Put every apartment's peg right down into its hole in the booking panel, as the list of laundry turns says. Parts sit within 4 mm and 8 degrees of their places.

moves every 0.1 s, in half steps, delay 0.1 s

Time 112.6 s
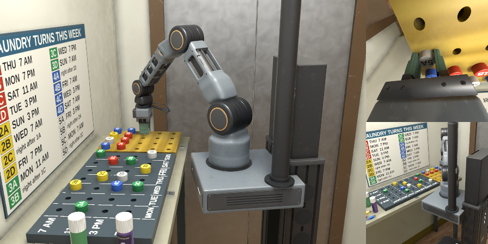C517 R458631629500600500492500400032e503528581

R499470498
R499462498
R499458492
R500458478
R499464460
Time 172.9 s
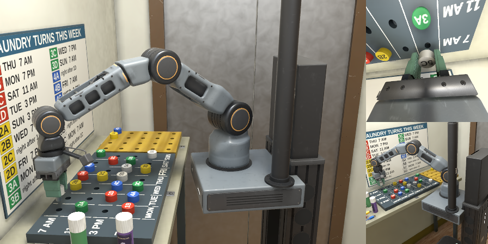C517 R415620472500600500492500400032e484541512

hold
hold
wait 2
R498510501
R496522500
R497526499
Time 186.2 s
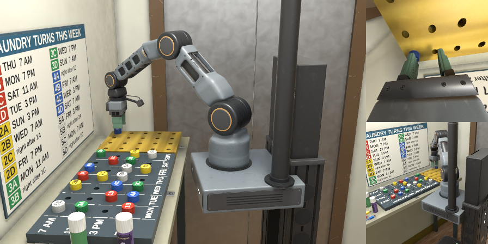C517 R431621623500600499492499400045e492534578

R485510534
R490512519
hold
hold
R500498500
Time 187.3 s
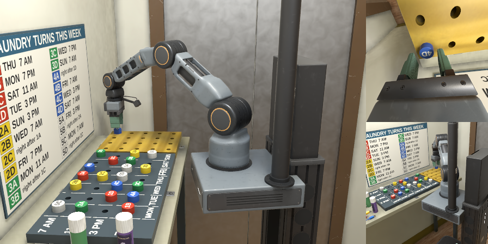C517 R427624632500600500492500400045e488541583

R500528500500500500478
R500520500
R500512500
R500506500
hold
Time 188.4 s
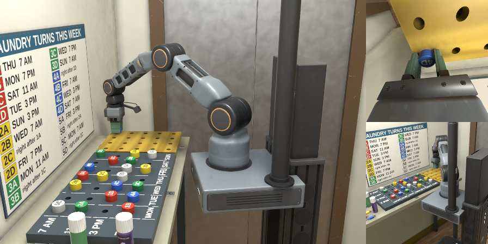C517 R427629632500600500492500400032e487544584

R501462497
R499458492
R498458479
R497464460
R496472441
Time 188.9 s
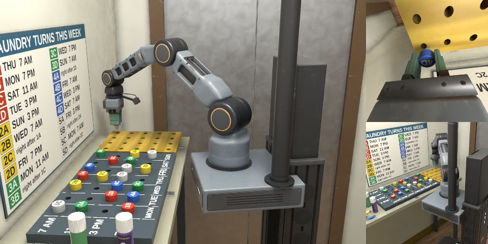C517 R427619629500600500492500400032e489539582

R495484422
R494496408
R494500402
R493500400
R493500400
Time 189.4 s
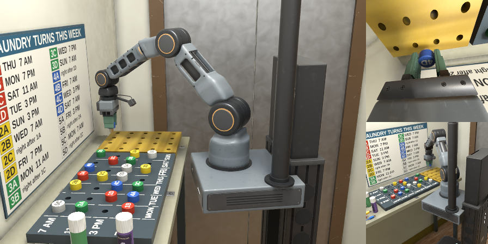C517 R425616605500600500492500400032e492530570

R493500400
R494500402
R494500402
R493500400
R493500400
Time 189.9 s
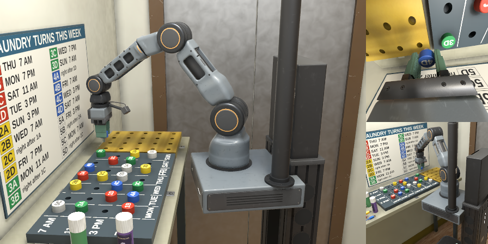C517 R423616578500600500492500400032e493524558

R495502405
R495504416
R494508429
R496512446
R500512466
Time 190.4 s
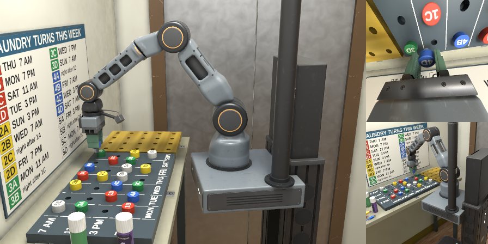C517 R422618555500600500492500400032e493523548

R499512481
hold
hold
R500498500
hold
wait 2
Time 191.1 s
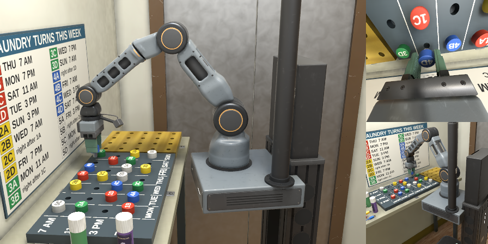C517 R421620551500600500492500400032e492524547

R500508500
R500518500
R498524501
R500524500
R500520500
R500518500
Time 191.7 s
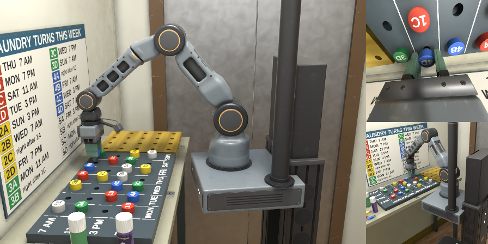C517 R421624551500600500492500400032e490525547

R500520500
R500522500
R500524500
R500526500
R500518500
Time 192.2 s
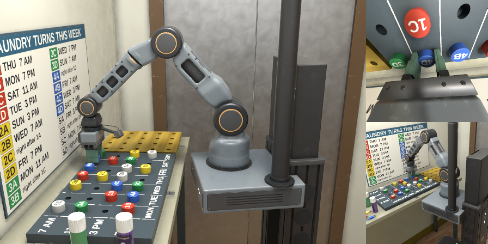C517 R421630551500600500492500400032e488527547

hold
hold
R500508500500500500510
R500504500500500500513
R500502500
hold
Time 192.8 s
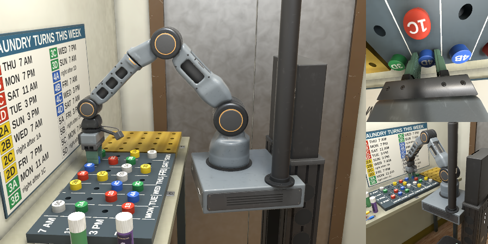C517 R421631551500600500492500400036e487528547

hold
R500496500
R500486500
R500474500
R500460500
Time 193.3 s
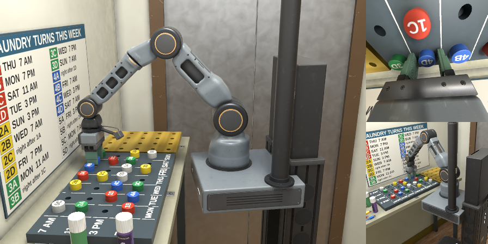C517 R421630551500600500492500400045e488527547

R504448499500500500514
R527450487
R555456476500500500531
R572458470
R578454468500500500540
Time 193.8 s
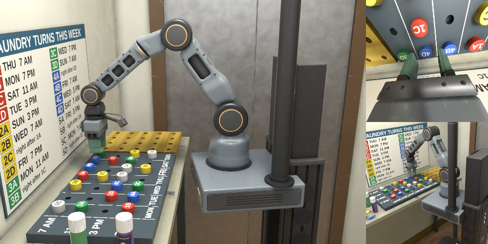C517 R427617548500600500492500400050e498520546

R579454467499500498534
R581458466499500498526
R581460466
R579460467
R579462467
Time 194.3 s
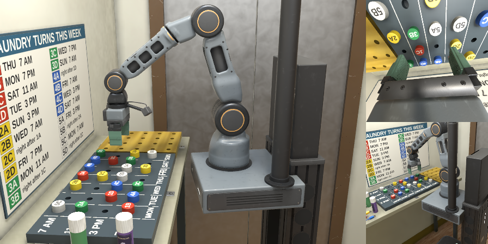C517 R447607540500600500492500400091e521511543

R579466467
R578472470
R572476470
R559482475
R546488480
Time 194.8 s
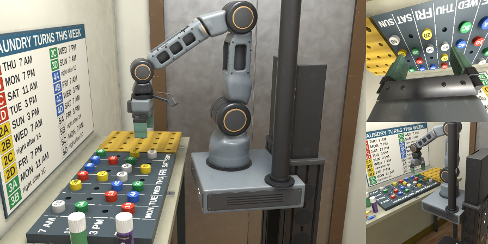C517 R470597530499600500492500400094e545509546

R529494487
R517496493
R507498497
hold
hold
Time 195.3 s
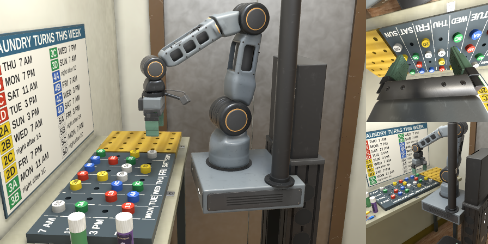C517 R478595527500600500492500400094e552511548

hold
hold
hold
hold
hold
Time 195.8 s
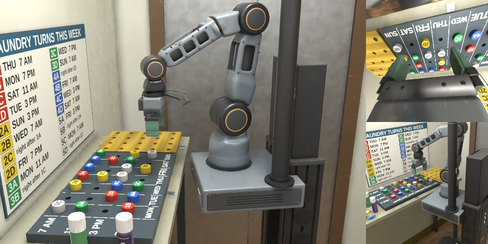C517 R478595527500600500492500400094e552510548

hold
hold
hold
hold
hold
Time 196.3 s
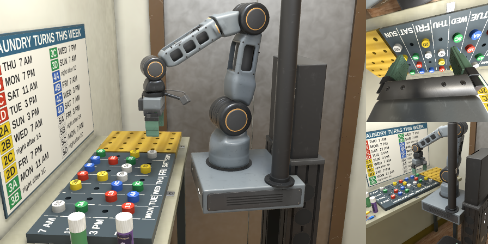C517 R478595527500600500492500400094e552510548

done
